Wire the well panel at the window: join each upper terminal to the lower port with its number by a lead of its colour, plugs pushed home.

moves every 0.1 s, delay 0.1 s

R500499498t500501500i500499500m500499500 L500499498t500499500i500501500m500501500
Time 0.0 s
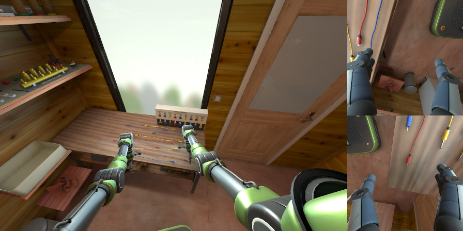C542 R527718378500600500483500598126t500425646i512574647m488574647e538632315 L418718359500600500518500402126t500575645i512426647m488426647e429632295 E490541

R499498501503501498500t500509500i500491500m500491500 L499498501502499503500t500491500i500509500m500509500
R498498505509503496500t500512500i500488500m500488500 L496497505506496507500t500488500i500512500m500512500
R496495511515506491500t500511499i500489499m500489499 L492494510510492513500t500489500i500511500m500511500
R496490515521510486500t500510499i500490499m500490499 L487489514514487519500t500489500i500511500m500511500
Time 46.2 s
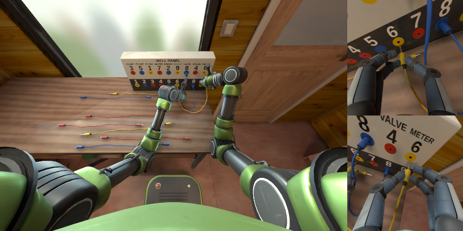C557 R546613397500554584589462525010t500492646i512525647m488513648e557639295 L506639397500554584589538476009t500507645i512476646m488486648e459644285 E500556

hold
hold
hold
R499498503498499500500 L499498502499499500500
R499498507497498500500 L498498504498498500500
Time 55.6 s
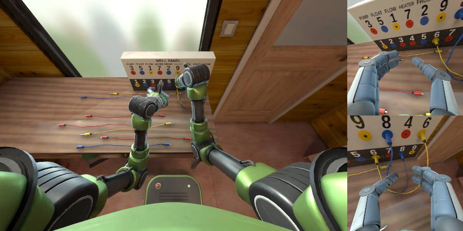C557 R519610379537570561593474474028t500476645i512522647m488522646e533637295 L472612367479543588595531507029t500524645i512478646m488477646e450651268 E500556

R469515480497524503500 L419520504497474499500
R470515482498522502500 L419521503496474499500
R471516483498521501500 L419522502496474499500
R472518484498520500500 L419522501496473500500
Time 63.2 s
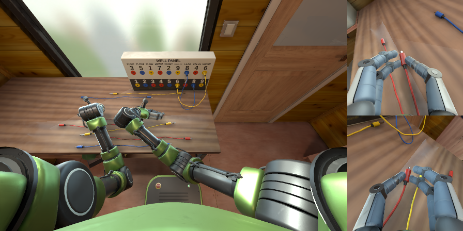C557 R476644352577555532557462427009t500493646i512524647m488514648e509638275 L364644352418554517543538582009t500508645i512476647m488487647e434652262 E500556

R500498498
hold
hold
R506493505500500501500 L510496504500503500500
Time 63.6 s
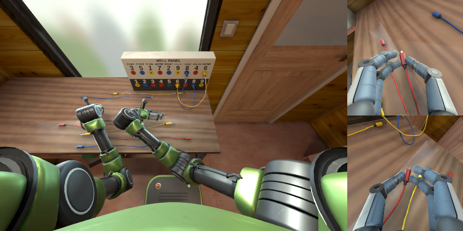C557 R476643351576555534559462429009t500493646i512524647m488514648e510639274 L364643352419555520546538580009t500508645i512476647m488487647e434653261 E500556

R512486512499499503500 L521493510501507500500
R523474519498497506500 L540490517501513500500
R531465523498495509500 L556488521501519500500
R538458526499491511500 L568487523500523499500
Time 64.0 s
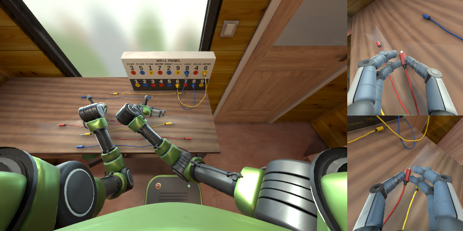C557 R480638355574558535562463431009t500493646i512524647m488514648e511638276 L372641355421554527552538576009t500508645i512476647m488487647e435653261 E500556

R541455527499487511500 L575487523500526499500
R541454527500483510500 L578487523500528499500
R541455528501480508500 L579488523501529500500
R540457528502476505500 L579488522501530500500
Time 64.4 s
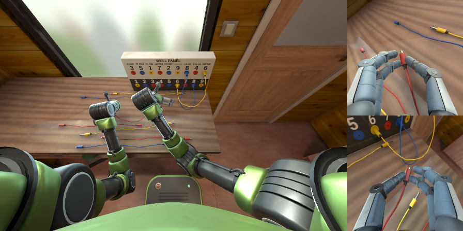C557 R492625364560567544575470441009t500493646i512524647m488514648e516639281 L395637363432555548572537559009t500508645i512476647m488487647e438653260 E500556

R541460529503473502500 L580488520501530500500
R541464530504470498500 L580487519500530500500
R541469531504469496500 L580487518500530500500
R542475531505469494500 L580487517500530500500
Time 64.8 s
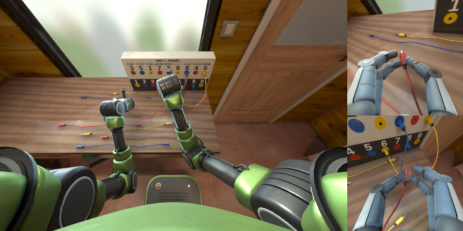C557 R504612374543566561590473465009t500493646i512524647m488514648e523639288 L421634371451554568587537533009t500508645i512476647m488487647e440653261 E500556

R543480531505469494500 L581488516501529500500
R543487531506469493500 L581490518501529500500
R544493532506470493500 L580493521501528500500
R543500532506472494500 L576498528500526500500
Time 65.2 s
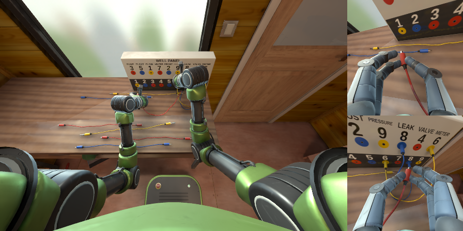C557 R517606385524560576595468496009t500493646i512524647m488514648e534638294 L447630377475554580592538504010t500508645i512476647m488487647e442652266 E500556

R541506532505475495500 L572504535500524500500
R535513531504479497500 L562513545500519500500
R527517529503484498500 L550521551500515500500
R517516524 L532524548499509500500
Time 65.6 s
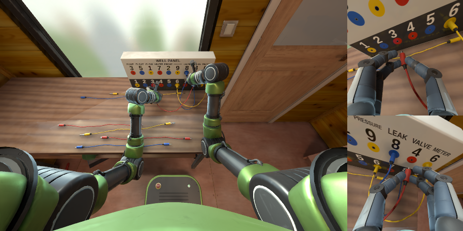C557 R529609396505556583591462520009t500493646i512524647m488514648e546638298 L470632389495554584590538481010t500508645i512476647m488487647e446649276 E500556

R508513518 L517522540
R502508510 L506515526
hold
hold
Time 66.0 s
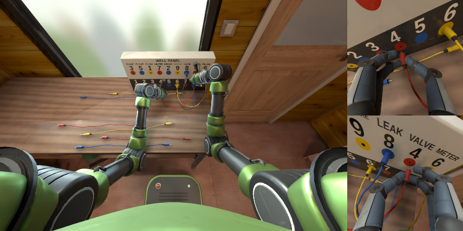C557 R532613401501555584589462524009t500493646i512524647m488514648e550637298 L476639401500555584589538475010t500508645i512476647m488487647e448645284 E500556

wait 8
R499499499 L499500499
hold
hold
R499499503499498500500 L499499502499500500500
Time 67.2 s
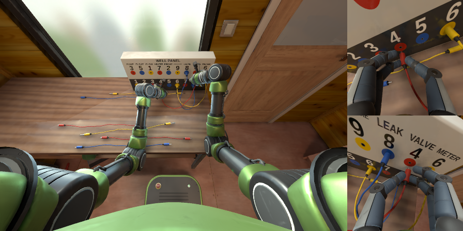C557 R532613402501555584589462524009t500493646i512524647m488514648e550637298 L476639402500555584589538475010t500508645i512476647m488487647e448645285 E500556

R499498506497497500500 L500498504
R500498509 L500498507499499500500
R500498510 L500499508
R500499511 L500499510
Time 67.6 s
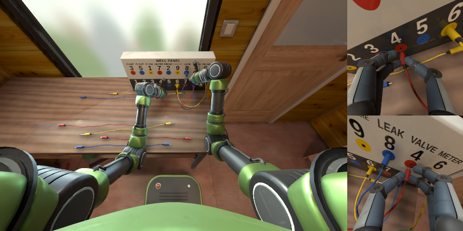C557 R531613403499556583589462527009t500493646i512524647m488514648e550636300 L476639403500555583589538475010t500508645i512476647m488487647e448644286 E500556

R500499511 L500498511500500500500
R500499509 L500498509
hold
L499500505
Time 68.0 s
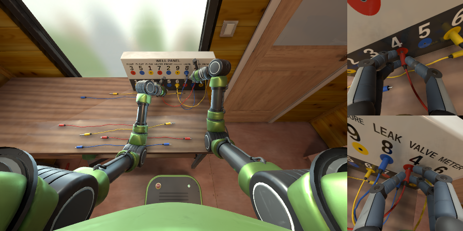C557 R531613407499557582588462528009t500493646i512524647m488514648e550634303 L476639406499556583589538475010t500508645i512476647m488487647e449643290 E500556

hold
hold
hold
hold
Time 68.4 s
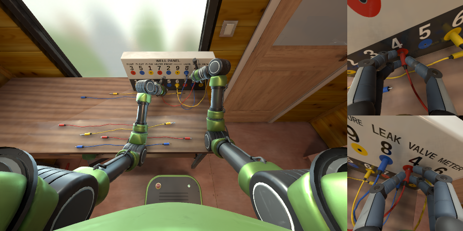C557 R531613407499557582588462528009t500493646i512524647m488514648e550634304 L476639407499556583589538475010t500509645i512476647m488488647e449643291 E500556

R499500501t500509496m500483493 L499500502t500492497m500517493
R499501499t500503499m500494498 L499501500t500497499m500506498
R500502496501500500500t500499500i500501500m500501500 L499502497t500501500i500499500m500499500
R501504492502501500500t500498500i500503500m500502500 L499503493501500500500t500502500i500497500m500498500
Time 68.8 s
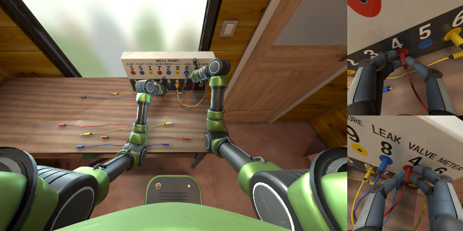C557 R531613407499557582588462527010t500492646i512524647m488514648e550634304 L476639407499556583589538475011t500509645i512476647m488487647e449643290 E500556

R502504488503501500500t500497500i500504500m500503500 L499504490t500503500m500498500
R502504485503501500500t500497500i500504500m500503500 L499504487502501500500i500499500
R501502488502501500500t500497500i500501500 L499503489i500503500
R501501492i500497500 Li500506500
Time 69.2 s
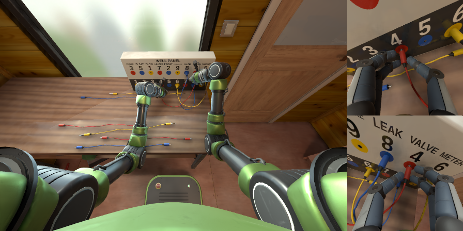C557 R532614404499555583589462526017t500489646i512528647m488518648e550637299 L476640404500555583589538475016t500512645i512474647m488484648e448644286 E500556

Rt500494500i500494500m500500499 Lt500505500i500507500m500498499
R500500499i500493500m500499499 Li500507500
Ri500493500
Ri500494500m500499500
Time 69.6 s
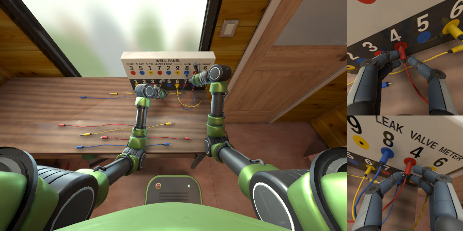C557 R532615402500554584589462525020t500484646i512523647m488518647e550638298 L476641403500554584589538475017t500516645i512480647m488483647e448645285 E500556

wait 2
Rm500499499
Rt500500499 L500499499m500501500
R500500499t500507500i500494500m500494500 Lt500495500i500505500m500505500
R500501499t500506500m500495500 L499500498
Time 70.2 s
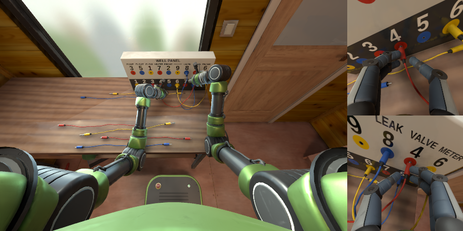C557 R532615402500554584589462525018t500482646i512518647m488517647e550638298 L476641403500554584589538475018t500518645i512483647m488483647e448645285 E500556

R500502499t500505500i500494500m500495500 L498501498t500495500i500505500m500505500
Rt500506500i500494500m500494500 Lt500495500i500505500m500505500
Rt500506500i500497500m500495500 Lt500495500i500505500m500505500
Rt500506500i500500499m500495500 Lt500495500i500501500m500505500
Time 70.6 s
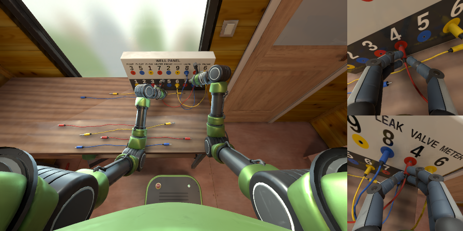C557 R532615402500554584589462525004t500489646i512511647m488511647e550638297 L475641402500554584589538475006t500512645i512488647m488488647e448645285 E500556

Rt500504498i500496498m500497498 L500499499t500500499m500505500
R499498500t500510495i500491497m500491496 L501498500t500501500m500505500
R499497500t500512494i500489497m500489496 L501497501t500491496i500508497m500506497
R499495501t500513493i500488496m500488495 L502495501t500483492i500513494m500511494
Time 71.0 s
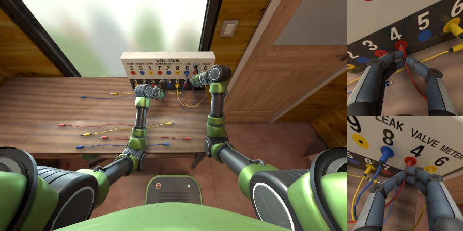C557 R532615402500554584589462525000t500493645i512509646m488509647e550638297 L475641402500554584589538475002t500511646i512489647m488493647e448645285 E500556

R499494505t500514493i500491496m500485494 L502495505t500484493i500512495
R499495512t500515492i500491496m500483493 L502497512t500484492i500514494m500512494
R499497515t500517491i500490495m500482492 L502499515t500483491i500514494m500514493
Rt500519489i500488494m500480490 Lt500483491i500510496m500517492
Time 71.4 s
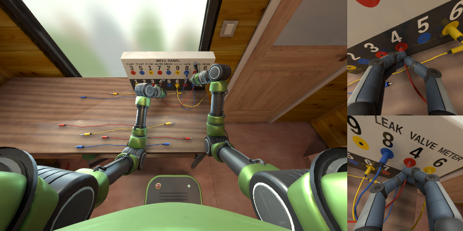C557 R532614404500555584589462525000t500496644i512502645m488510648e550637300 L476640404500555584589538475000t500506644i512497644m488492647e448645287 E500556

R498499512 Lt500481489i500510495m500519491
Rt500519489i500488494
R498500507m500479490 L500499506m500518491
R498500503 L500499503
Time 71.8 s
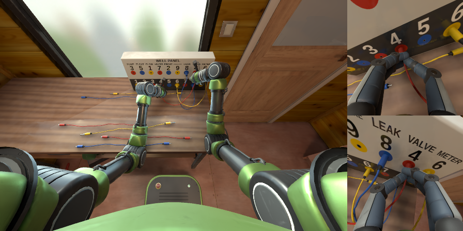C556 R532614406501555583589462525000t500496644i512501644m488510647e550636302 L476640406499555583589538476000t500505643i512499643m488492646e448644289 E500556

R498500500 L500499500
R498500498 L500499497
R498500497 L500499496
R499500497
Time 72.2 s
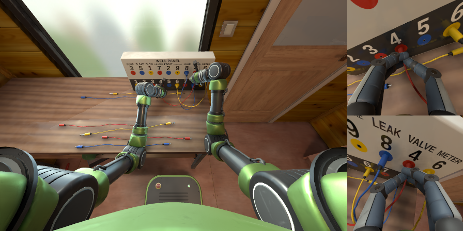C557 R532614405501555583589462524000t500497644i512501644m488510647e550636300 L476640405499555584589538476000t500505643i512499643m488491646e448644287 E500556

Lt500484491i500507496m500517492
R499499498 Lt500490496i500503499m500512495
Lt500494498i500501500m500509497
Lt500491496i500502499m500511495
Lt500493497i500502499m500510496
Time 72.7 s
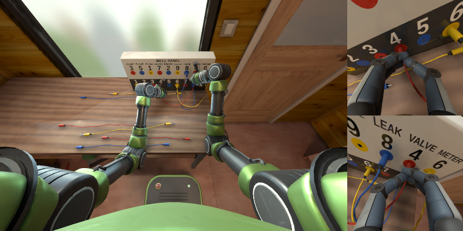C557 R532614403500555584589462525000t500498643i512501644m488511648e550637299 L476640403500554584589538475000t500505644i512498644m488491647e448645286 E500556

Lt500491495i500504498m500512495
R499498500 L499499500t500488494i500506497m500514494
R499498503 L499499501t500486493i500507496m500516493
R499498508 Lt500484492i500509496m500517492
R499498513 L499499501t500490495i500504498m500513494
R499499514 Lt500493497i500501500m500510496
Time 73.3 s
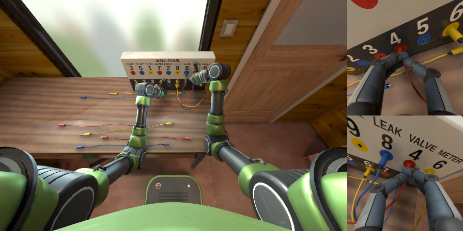C557 R532614404500555584589462525000t500498643i512501644m488511648e550637299 L476640404500554584589538475000t500504644i512498644m488491647e448644286 E500556

Lt500491496i500503499m500512495
Lt500489494i500505497m500514494
L500500501t500486492i500508496m500516492
R499501507 Lt500484491i500509496m500518492
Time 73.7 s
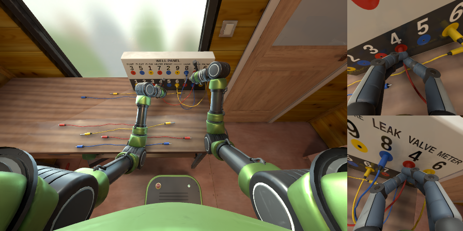C557 R532614406501556583589462525000t500497643i512501644m488510647e550636302 L476640405500554584589538475000t500504644i512498644m488490647e448644288 E500556

R499501502 Lt500482490i500510495m500520491
R499501499 Lt500482489i500511494m500520490
R499501497
R499500497 Li500510495
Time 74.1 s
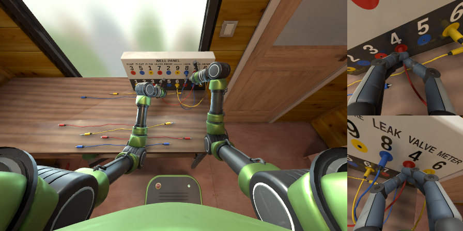C557 R532614405501555583589462524000t500497643i512501644m488510648e550636301 L476640405500555584589538475000t500504643i512499644m488491647e448644288 E500556

hold
hold
hold
Rt500514492i500491495m500481491 Lt500485492i500507496m500517492
Rt500501498i500503499m500493495 Lt500498497i500496500m500505496
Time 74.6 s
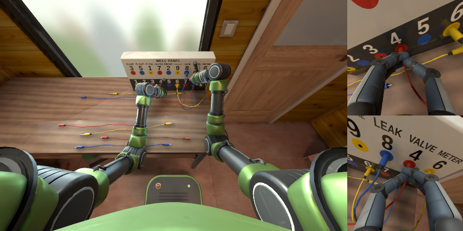C557 R532614404500555584589462525000t500498643i512501644m488511648e550637299 L476640404500555584589538475000t500504643i512499643m488491647e448644287 E500556

Rt500485502i500516502m500507498 Lt500514502i500483503m500492499
Rt500480503i500520503m500511499 Lt500519502i500480503m500487500
Rt500479503m500512500 Lt500520503i500482503m500486501
Rt500490501i500509501m500508501 Lt500510501
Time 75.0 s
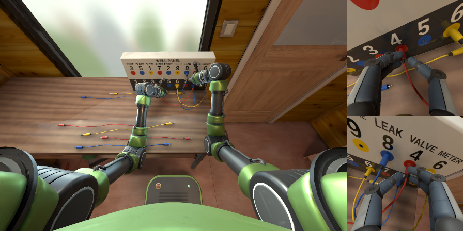C557 R532614403500555584589462525017t500483645i512517646m488518646e550637299 L476640404500554584589538475018t500518645i512484646m488482646e448644287 E500556

Rt500497500i500503500m500503500 Lt500503500i500496500m500497500
Lt500499500
R500499497 L500499498m500501500
R500499495 L500499496
R500497492 L499495490
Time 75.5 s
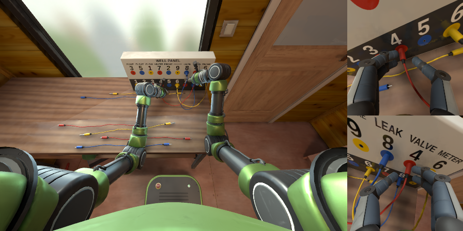C557 R532614403500554584589462525029t500476646i512522647m488522647e550637299 L476640404500554584589538475029t500524645i512478646m488477647e448644287 E500556

R501494489 L499488481
R497489484500501500500 L497477470
R491484479499502500500 L496466458500498500500
R478480475498504500500 L495457448501496500500
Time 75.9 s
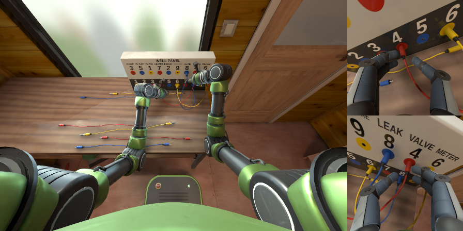C557 R532612400500555584589462525029t500476646i512522647m488522647e550637298 L476637399500554584589538475028t500523645i512478646m488478647e448645284 E500556

R463480471496508500500 L494452440501493500500
R450484466495514500500 L491454438502488500500
R442490459494521500500 L488460438501483499500
R447498452495527502500 L482472443500477498500
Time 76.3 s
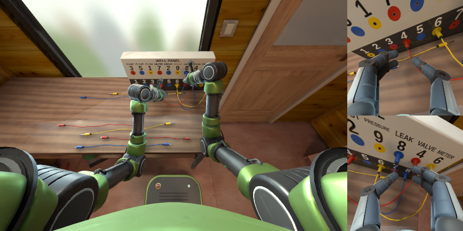C557 R522607392507557582591462519029t500476646i512522647m488523647e543637298 L474623382495553585590538481028t500523645i512478646m488478647e448648279 E500556

R461507446496532503500 L476486452498473498500
R482515443498534504500 L471499460497469498500
R502522442500536505500 L468510467495467498500
R521526444501536504500 L466517470495465498500
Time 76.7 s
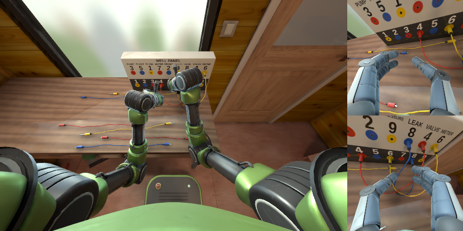C557 R509608376530562573593465491029t500476646i512522647m488523647e530639291 L467617366474555580593536506028t500523645i512478646m488478647e450650272 E500556

R536528445502536504500 L465522472495464498500
R547530449502535502500 L465523473495464499500
R554531453502535500500 L466525474495464500500
R558532458501534498500 L468525474496464501500
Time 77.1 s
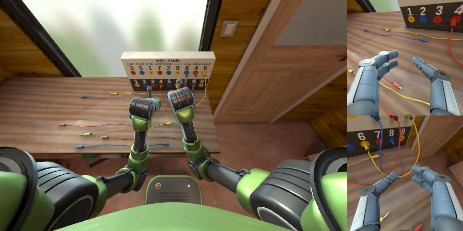C557 R518617359553563557584469455029t500476646i512522647m488523647e531646276 L454623357447560561585536539028t500523645i512478646m488478647e450652266 E500556

R562533462500533497500 L470525473497464503500
R563533467499532495500 L473523471500465504500
R562533472499532493500 L477521470502465505500
R555530476498528492500 L483518470503469505500
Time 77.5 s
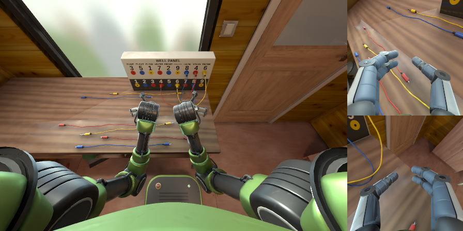C557 R538628346572561534561468428029t500476646i512522647m488523647e540651264 L444632348427560533563539567028t500523645i512478646m488478647e449653262 E500556

R544525480498522493500 L488514472504474505500
R530517485498515495500 L493509478504482504500
R516509491 L496504486
hold
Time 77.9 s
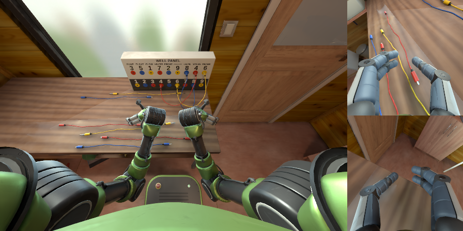C557 R553636338582555512537463415029t500476646i512522647m488523647e545653257 L439637339418555511537539584028t500523645i512478646m488478647e448653258 E500556

hold
L500500499
hold
hold
hold
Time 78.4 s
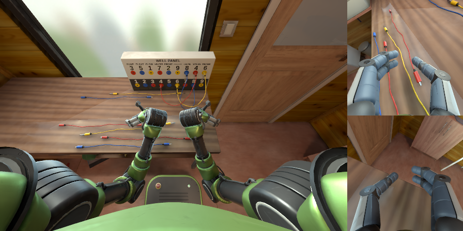C557 R555637337583555509534462414029t500476646i512522647m488523647e546653257 L438637337417554509534538586028t500523645i512478646m488478647e448653257 E500556

B500502500
B500509500
B500519500
B499530501
B499539501
